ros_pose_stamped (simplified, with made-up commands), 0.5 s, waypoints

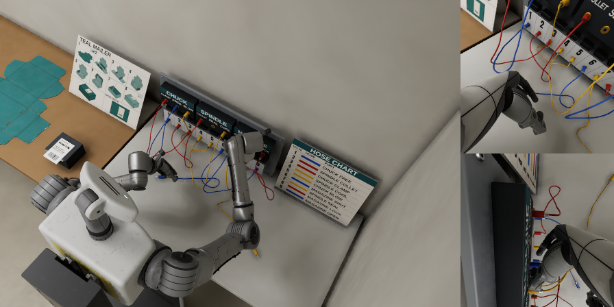R 747 -78 212, 50 71 -50, -23 -45 -86, 17, tips 15 26 123, 18 71 124, 7 47 77, -11 44 69. L 508 81 119, 19 -74 -64, -56 -62 55, 12, tips 16 -31 122, 18 -71 123, 7 -47 80, -11 -44 71. Base. Camera -202 -482 1715, 49 23 -84, 53 -84 8
right_pose: {position: {x: 0.7468, y: -0.0783, z: 0.2121}, orientation: {x: -0.834, y: 0.233, z: -0.169, w: 0.471}}
right_gripper: {position: 0.0175}
right_thumb: {thumb_x: 0.0155, thumb_y: 0.0255, thumb_z: 0.1231}
right_index: {index_x: 0.0179, index_y: 0.0709, index_z: 0.1237}
right_middle: {middle_x: 0.0072, middle_y: 0.0475, middle_z: 0.0767}
right_ring: {ring_x: -0.0106, ring_y: 0.0442, ring_z: 0.0687}
left_pose: {position: {x: 0.5083, y: 0.0813, z: 0.1189}, orientation: {x: 0.876, y: -0.233, z: 0.208, w: 0.367}}
left_gripper: {position: 0.0119}
left_thumb: {thumb_x: 0.0164, thumb_y: -0.0308, thumb_z: 0.1221}
left_index: {index_x: 0.0182, index_y: -0.0706, index_z: 0.1233}
left_middle: {middle_x: 0.0070, middle_y: -0.0472, middle_z: 0.0798}
left_ring: {ring_x: -0.0106, ring_y: -0.0435, ring_z: 0.0711}
base: {forward: 0.0000, left: 0.0000, turn_left: 0.000}

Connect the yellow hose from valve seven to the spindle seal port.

right_pose: {position: {x: 0.6470, y: -0.1384, z: 0.2243}, orientation: {x: -0.834, y: 0.234, z: -0.166, w: 0.471}}
right_gripper: {position: 0.0118}
right_thumb: {thumb_x: 0.0166, thumb_y: 0.0312, thumb_z: 0.1218}
right_index: {index_x: 0.0178, index_y: 0.0710, index_z: 0.1237}
right_middle: {middle_x: 0.0062, middle_y: 0.0467, middle_z: 0.0802}
right_ring: {ring_x: -0.0106, ring_y: 0.0438, ring_z: 0.0712}
left_pose: {position: {x: 0.4977, y: -0.0610, z: 0.1071}, orientation: {x: 0.789, y: -0.483, z: 0.175, w: 0.336}}
left_gripper: {position: 0.0127}
left_thumb: {thumb_x: 0.0162, thumb_y: -0.0311, thumb_z: 0.1211}
left_index: {index_x: 0.0175, index_y: -0.0707, index_z: 0.1237}
left_middle: {middle_x: 0.0070, middle_y: -0.0473, middle_z: 0.0800}
left_ring: {ring_x: -0.0107, ring_y: -0.0439, ring_z: 0.0714}
base: {forward: -0.0004, left: -0.0006, turn_left: 0.000}
